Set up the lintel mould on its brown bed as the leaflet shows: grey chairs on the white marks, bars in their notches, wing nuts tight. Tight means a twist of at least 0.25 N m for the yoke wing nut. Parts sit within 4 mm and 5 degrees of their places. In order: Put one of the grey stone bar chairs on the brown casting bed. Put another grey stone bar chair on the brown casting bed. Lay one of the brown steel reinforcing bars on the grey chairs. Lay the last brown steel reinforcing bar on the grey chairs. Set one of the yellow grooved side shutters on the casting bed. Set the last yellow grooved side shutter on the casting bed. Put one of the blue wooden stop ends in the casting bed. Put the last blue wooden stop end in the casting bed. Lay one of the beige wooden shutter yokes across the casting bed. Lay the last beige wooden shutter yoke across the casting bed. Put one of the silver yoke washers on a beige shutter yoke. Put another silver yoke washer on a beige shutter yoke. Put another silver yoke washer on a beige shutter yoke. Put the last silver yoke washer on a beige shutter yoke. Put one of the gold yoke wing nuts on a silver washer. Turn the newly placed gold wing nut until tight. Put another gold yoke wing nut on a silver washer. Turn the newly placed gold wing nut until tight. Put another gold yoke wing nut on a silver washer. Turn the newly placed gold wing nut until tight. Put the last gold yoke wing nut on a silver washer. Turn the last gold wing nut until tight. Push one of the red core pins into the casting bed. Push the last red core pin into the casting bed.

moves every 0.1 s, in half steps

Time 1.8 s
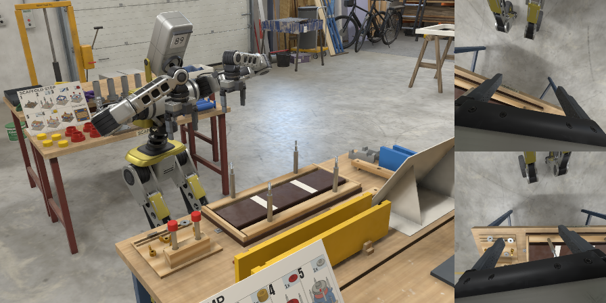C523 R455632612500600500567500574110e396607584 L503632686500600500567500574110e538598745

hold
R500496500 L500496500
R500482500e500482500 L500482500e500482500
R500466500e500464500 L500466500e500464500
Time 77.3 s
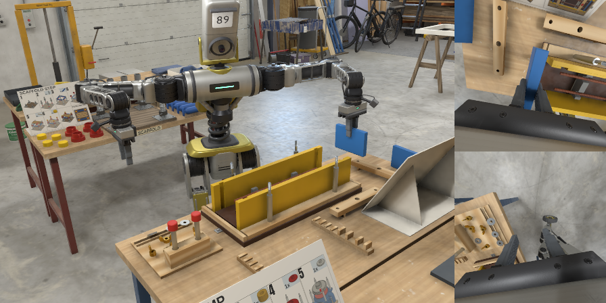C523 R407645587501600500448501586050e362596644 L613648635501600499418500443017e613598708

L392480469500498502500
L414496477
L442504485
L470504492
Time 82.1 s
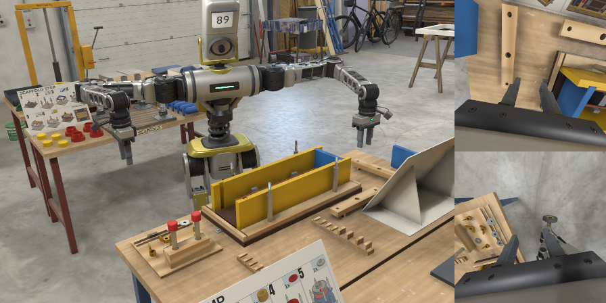C523 R407645587501600500448501586050e362595644 L631662639499600499416499446040e613597708

L618520528500504498500
L618522528500504498500
L618522528502504498500
L616520526502504498500
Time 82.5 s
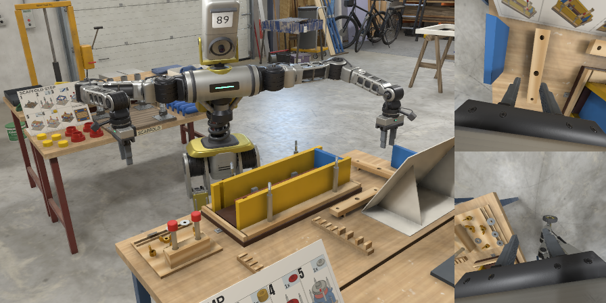C523 R407645587501600500448501586050e362595644 L660667646499600499414499449040e615597701

L608518525500504498500
L588516521
L564512513500502498500
L538506505
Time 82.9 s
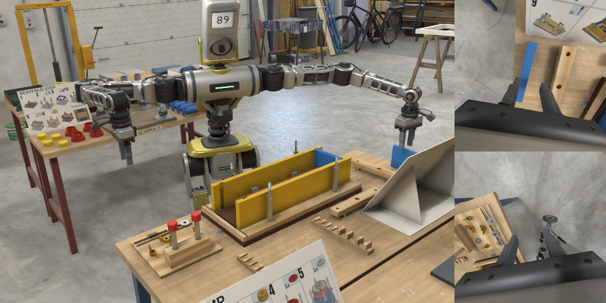C523 R407645587501600500448501586050e362595644 L679670650499600499413499450040e619601687

L516502502
hold
hold
hold
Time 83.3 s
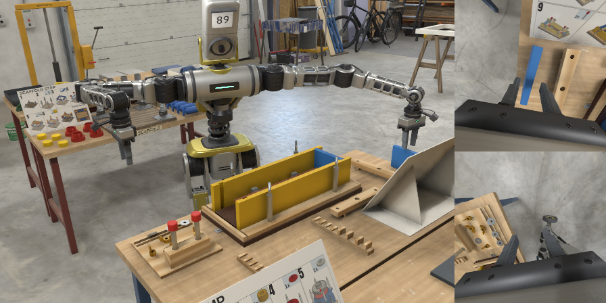C523 R407645587501600500448501586050e362595644 L681671651500600499413499451040e619601684

hold
hold
hold
L502514500
L502530500500502500500
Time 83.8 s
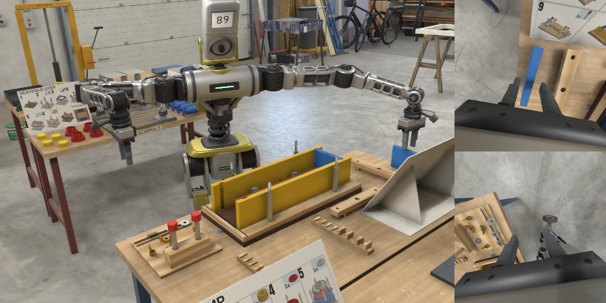C523 R407645587501600500448501586050e362595644 L681673651500600499413500451040e619601684

L502544500
L500550500
L500542500
L500526500
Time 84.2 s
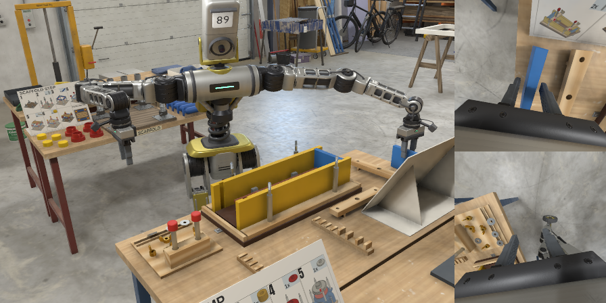C523 R407645587501600500448501586050e362595644 L681682651500600499413500451040e619605680

L500512500
hold
hold
hold
L500500500500500500460
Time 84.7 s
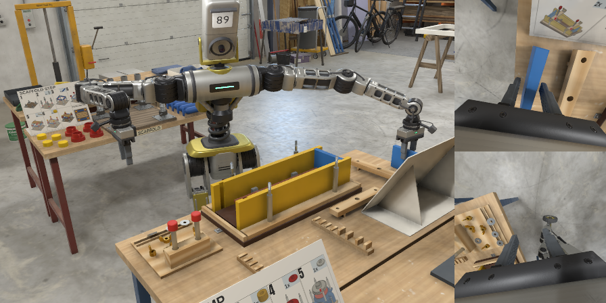C523 R407645587501600500448501586050e362595644 L681683651500600499413500451040e619605679

hold
hold
hold
L500490500
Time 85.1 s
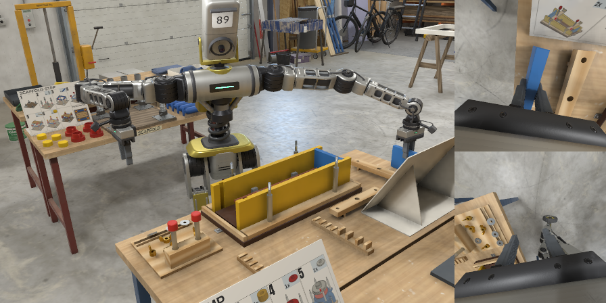C523 R407645587501600500448501586050e362595644 L681683651500600499413500451017e619605679

L500472500
L488452494
L468438484
L442438473500498500500
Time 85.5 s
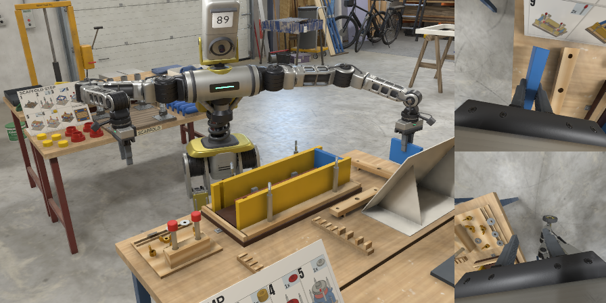C523 R407645587501600500448501586050e362595644 L677672648500600499413500451017e619601686

L415446459
L399452449
L391452445500498502500
L387452445
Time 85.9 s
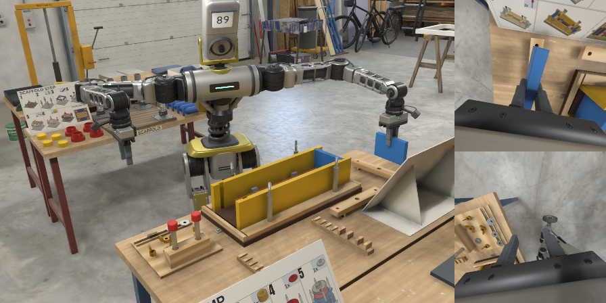C523 R407645587501600500448501586050e362595644 L658663639501600499413500450017e616597698

L385452446
L387452445500498502500
L387452443
L385454444
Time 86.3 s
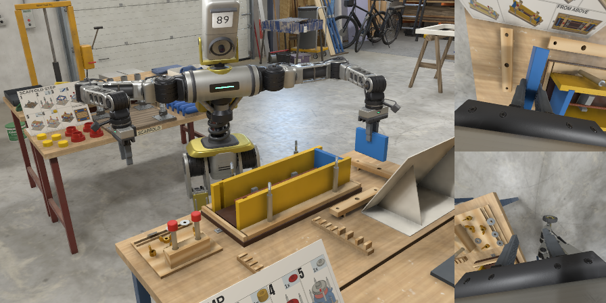C523 R407645587501600500448501586050e362595644 L634652628501600499414500449017e616597699

L385454444500498502500
L387452443
L387452443
Re502500500 L385454444e511498418
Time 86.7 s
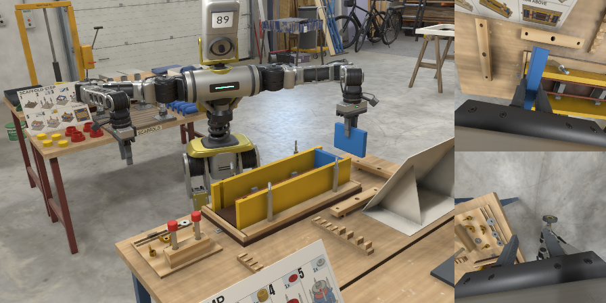C523 R407645587501600500448501586050e362595644 L607641615501600499415500448017e618598688

Re502500500 L385458444502498502500e507492408
L385468442e499492400
L383486442500498500500e493494394
L381500442
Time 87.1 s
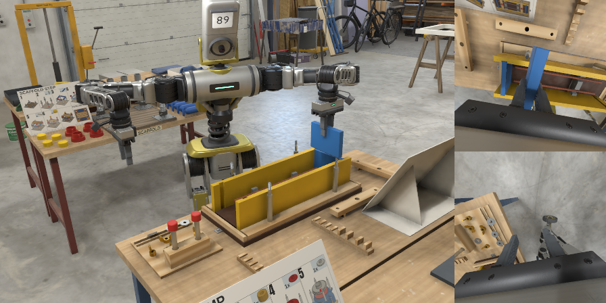C523 R407645587501600500448501586050e362596644 L582635603501600500415500447017e618596666

L381510442
L381514442500498502500
L381514442
L381514442498498502500
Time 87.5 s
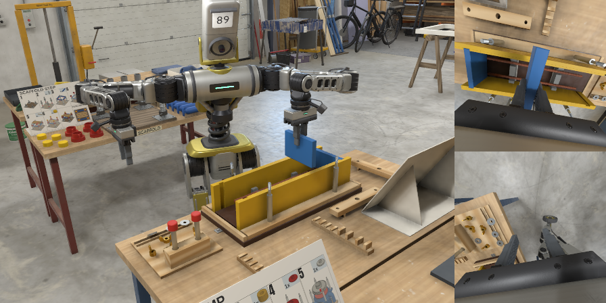C523 R407645587501600500448501586050e362596644 L556638590500600500416500446017e610596641

L381516444
L381516442500498500500e417496401
L381514442500498500500
L383512442498498500500
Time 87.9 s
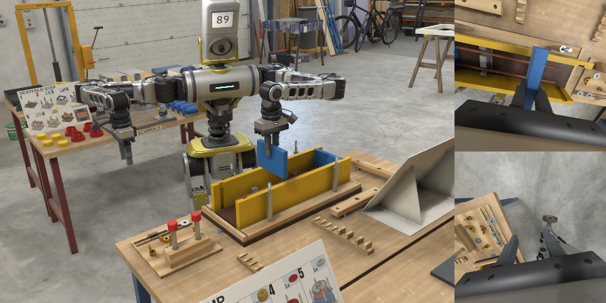C523 R407645587501600500448501586050e362596644 L530642578500600500417500445017e592596620

L383514442
L385516442498498502500
L391516445
L407514453
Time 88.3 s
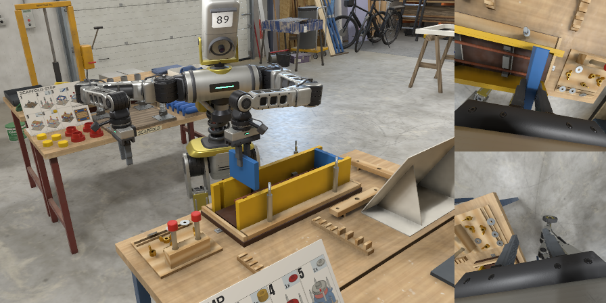C523 R407645587501600500448501586050e362596644 L505645567500600500417500444017e569597607

L434512465
L464510478
L488504490
L498500496500498500500
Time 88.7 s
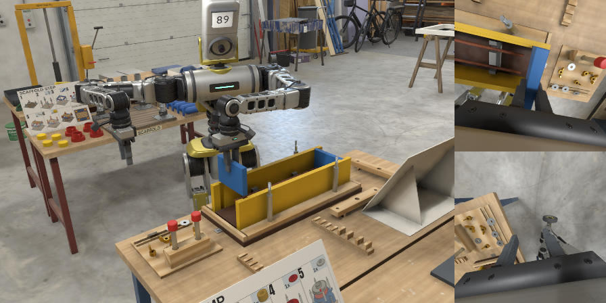C523 R407645587501600500448501586050e362596644 L498647563500600499417499444017e558598604

hold
L500498500500500500500
hold
hold
